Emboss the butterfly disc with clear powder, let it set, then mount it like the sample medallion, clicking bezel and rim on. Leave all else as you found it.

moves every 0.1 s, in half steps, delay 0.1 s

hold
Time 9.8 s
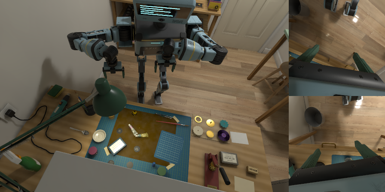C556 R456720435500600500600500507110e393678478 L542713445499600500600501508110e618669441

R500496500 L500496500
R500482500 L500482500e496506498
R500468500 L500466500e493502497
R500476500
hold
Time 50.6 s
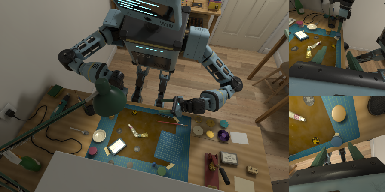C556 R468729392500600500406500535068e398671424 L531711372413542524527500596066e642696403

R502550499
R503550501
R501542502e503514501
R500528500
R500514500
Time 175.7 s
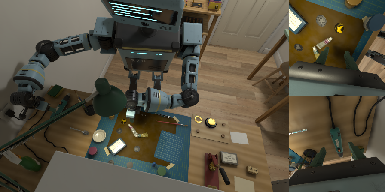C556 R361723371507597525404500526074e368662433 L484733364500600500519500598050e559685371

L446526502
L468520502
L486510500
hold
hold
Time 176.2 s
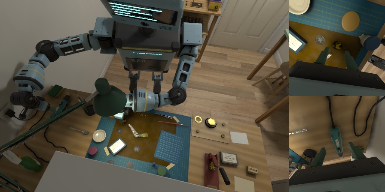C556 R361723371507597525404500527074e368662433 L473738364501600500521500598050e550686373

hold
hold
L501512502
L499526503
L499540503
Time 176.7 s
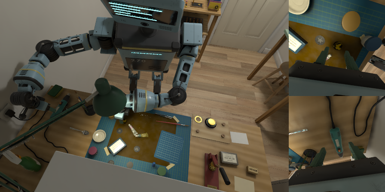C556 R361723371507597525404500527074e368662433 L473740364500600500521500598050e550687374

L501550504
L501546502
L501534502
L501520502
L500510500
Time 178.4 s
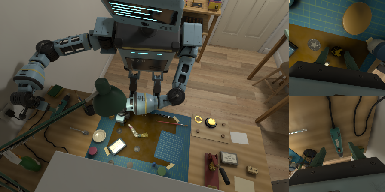C556 R361723371507597525404500527074e368662433 L474750365500600500521500598046e550691376

L500504500500500500497
hold
L500504500500500500497
hold
L500504500500500500497
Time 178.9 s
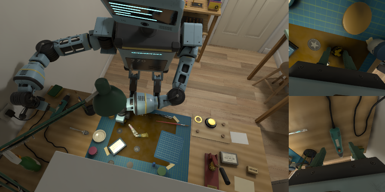C556 R361723371507597525404500527074e368662433 L474750365500600500521500598040e550691376

hold
L500504500500500500497
hold
hold
L502504499500500500496
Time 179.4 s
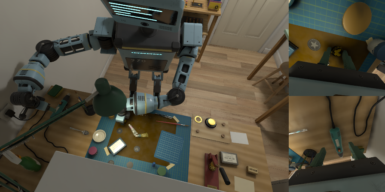C556 R361723371507597525404500527074e368662433 L474750365500600500521500598037e550691376

L502504499500500500508
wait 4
L500498500
L500490500
L500466500
L502444499
L507428500
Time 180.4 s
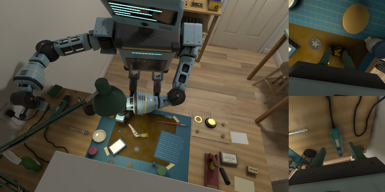C556 R361723370507597525404500527074e368662433 L474745365500600500521500598037e551688374

L516422502502498499500
L542438502502494499500
L569462500500490500500e565500486
L591484500500488500500
L604498502502486499500e601500489
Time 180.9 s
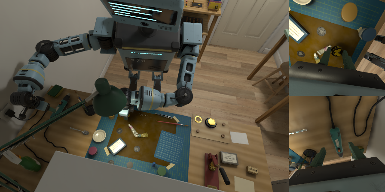C556 R361723370507597525404500527074e368662433 L485729365499600499516501599037e565685370

L606502502502486499500e606486491
L609502503502486499500e606488502
L609502503502486499500
L606502502502484499500
L606504502502484499500
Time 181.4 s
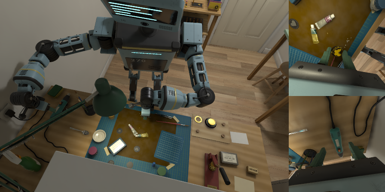C556 R361723370507597525404500527074e368662433 L515730365499600500502500600037e595683372

L608502501502486499500
L606500502499486498500
L606500502499486498500
L608502501502486499500
L606502502502484499500
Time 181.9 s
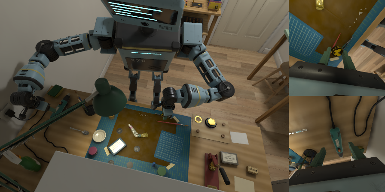C556 R361723371507597525404500527074e368662433 L545730366500600500488500599037e623680385

L606500502500484500500
L606500502500486500500
L606500502500486500500
L605502500500486500500
L607502499500486500500
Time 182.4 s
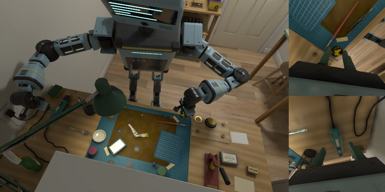C556 R361723371507597525404500527074e368662433 L575730366500600500474500596037e644673406

L606500502502484499500
L605500500500484500500
L605500500500486500500
L606500502500486500500
L604502502500486500500
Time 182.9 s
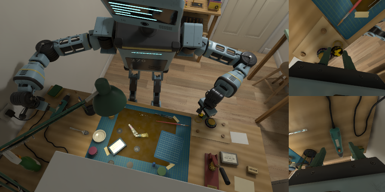C556 R361723371507597525404500527074e368662433 L604730367499600500460500592037e654663427

L598506500500486500500
L585512499500488500500
L559526499499492498500
L532538501499496498500
L513536501
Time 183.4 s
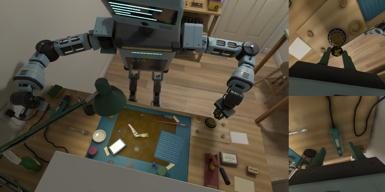C556 R361723371507597525404500527074e368662433 L627735367500600500451500587037e656658435

L502524499
L500512500
hold
L500500500
hold
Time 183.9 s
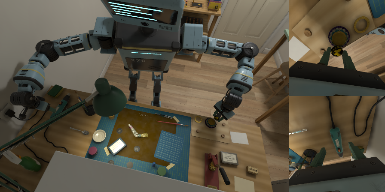C556 R361723370507597525404500527074e368662433 L627739367500600500451500587037e656659435

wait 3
L495500496
L488502493
L480504487
L469506482
L472508483
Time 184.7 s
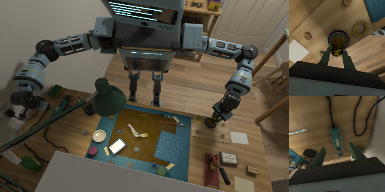C556 R361723371507597525404500527074e368662433 L623740364500600500451500587037e655662431

L479508485
L487508492
L493506497
hold
hold
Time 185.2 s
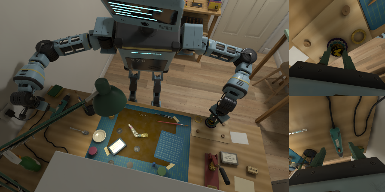C556 R361723370507597525404500527074e368662433 L620742362500600500451500587037e654664428

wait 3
L500502500
L500504500
L500506500
L500506500
L500504500
L500504500
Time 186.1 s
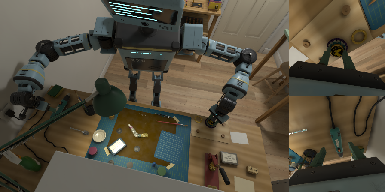C556 R361723371507597525404500527074e368662433 L620743362500600500451500587037e654665428

hold
hold
L500504500500500500510
L500504500500500500506
hold
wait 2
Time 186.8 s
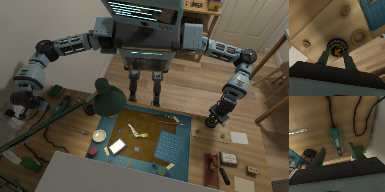C556 R361723371507597525404500527074e368662433 L620743362500600500451500587043e654665428

hold
L500494500
L496484501500500500518
L481476508
L459474515
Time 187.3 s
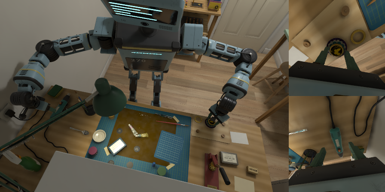C556 R361723370507597525404500527074e368662433 L618740363500600500451500587061e654664428

L436484523
L421496530
L434502527
L454502518e492508481
L478502507e497500488
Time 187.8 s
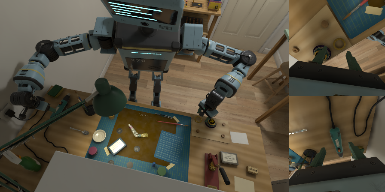C556 R361723371507597525404500527074e368662433 L601738369500600500451500587061e653666424

L494500502
hold
hold
hold
L499510498
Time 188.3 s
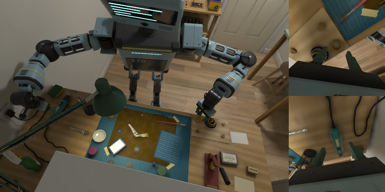C556 R361723371507597525404500527074e368662433 L600738369500600500451500587061e653666424

L499522498
L501532497
L499538498
L500536500
L500530500
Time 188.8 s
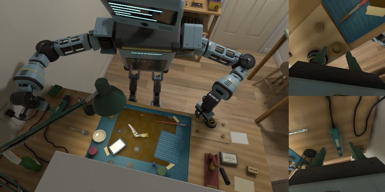C556 R361723371507597525404500527074e368662433 L600747369500600500451500587061e652669422

L500520500
L500512500
L500506500
hold
hold
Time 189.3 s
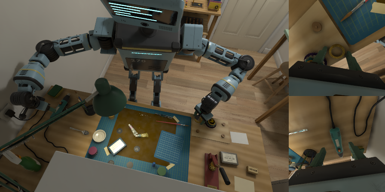C556 R361723371507597525404500527074e368662433 L600750369500600500451500587061e652670422

L500500500500500500460
L500500500500500500460
L500500500500500500460
L500500500500500500490
L500500500500500500490
L500500500500500500490
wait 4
L500494500
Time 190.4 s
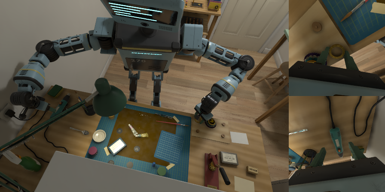C556 R361723371507597525404500527074e368662433 L600750369500600500451500587048e652670422

L500486500
L500472500
L504460499
L519458497
L538464496
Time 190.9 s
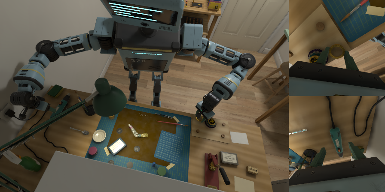C556 R361723371507597525404500527074e368662433 L602742369500600499451500587048e653667424

L562478496
L579490494
L584498493
L579500494
L561500494
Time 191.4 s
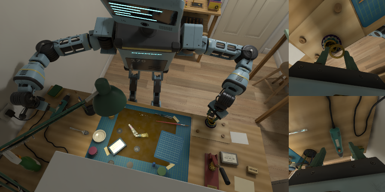C556 R361723371507597525404500527074e368662433 L622739367500600500451500587048e656660433

L538500496
R500500500 L518500498
L506500498
hold
hold
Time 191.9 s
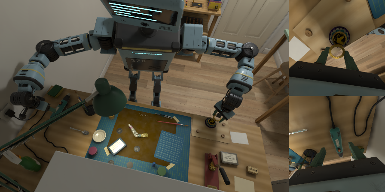C556 R361723371507597525404500527074e368662433 L627739367500600500451500587048e656659435

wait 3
L493502497
L487502494
L478504488
L472506483
L473508484
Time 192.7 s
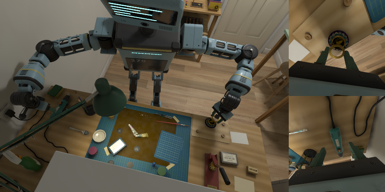C556 R361723371507597525404500527074e368662433 L623740364500600500451500587048e655662431

L478510488
L486508493
L493506497
hold
hold
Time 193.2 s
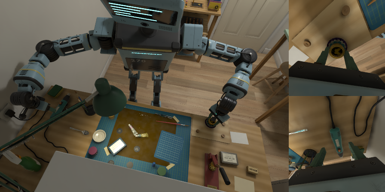C556 R361723371507597525404500527074e368662433 L620741362500600500451500587048e654664428

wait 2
L502502499
L502506499
L500510500
L500514500
L500516500
L500518500
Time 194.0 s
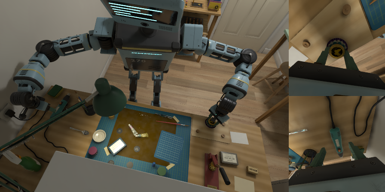C556 R361723371507597525404500527074e368662433 L620743362500600500451500587048e654665428

L500522500
L500524500503500501500
hold
hold
L500518500
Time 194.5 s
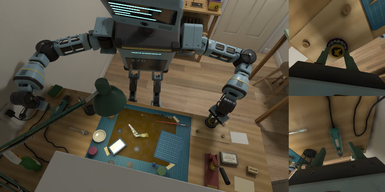C556 R361723371507597525404500527074e368662433 L620743362500600500451500587048e654665427

L500514500
L500506500
L500498500
L500494500
L500490500
hold
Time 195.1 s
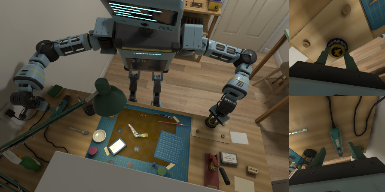C556 R361723370507597525404500527074e368662433 L620742362500600500451500587048e654665428

hold
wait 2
L498502501
L498504501
L500506500
L500506500
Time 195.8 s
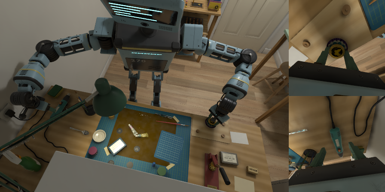C556 R361723371507597525404500527074e368662433 L620743362500600500451500587048e654665427

L500504500
hold
L500500500500500500510
L500500500500500500507
hold
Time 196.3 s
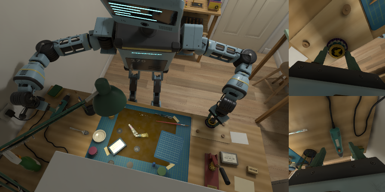C556 R361723371507597525404500527074e368662433 L620743362500600500451500587055e654665427

hold
hold
L500496500
L500488500
L504476502
L508464505500500500525
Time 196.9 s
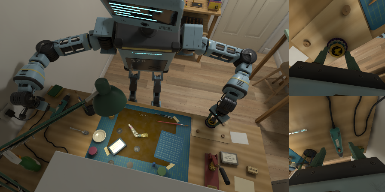C556 R361723370507597525404500527074e368662433 L620741362500600500451500587055e654664428

L518448510
L527436516
L534434519
L534440519
L526454514
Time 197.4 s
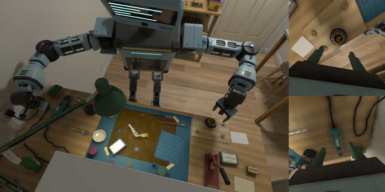C556 R361723371507597525404500527074e368662433 L627724366500600500451500587080e656656437

L517472511
L508486505
L503496501
hold
hold
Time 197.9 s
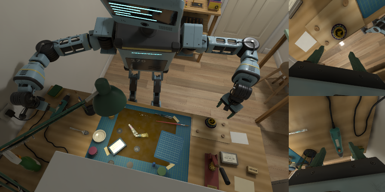C556 R361723371507597525404500527074e368662433 L630720368500600500451500587080e657655439

hold
hold
hold
hold
hold
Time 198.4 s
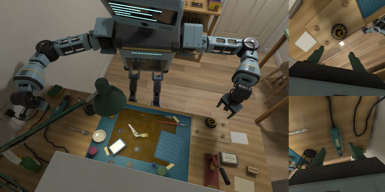C556 R361723371507597525404500527074e368662433 L630720368500600500451500587080e657655439

hold
hold
hold
hold
hold
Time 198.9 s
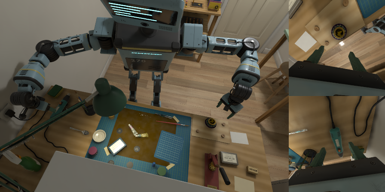C556 R361723371507597525404500527074e368662433 L630720368500600500451500587080e657655439

done
